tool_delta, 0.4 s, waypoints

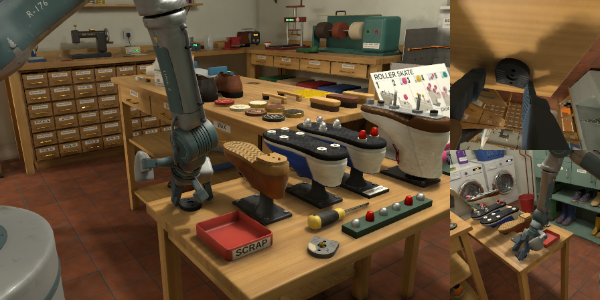R -129 428 940, -24 78 57, -94 -4 -34, 68. Camera 447, -1 31 95, 100 3 0

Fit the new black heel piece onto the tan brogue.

R500499500501500499479
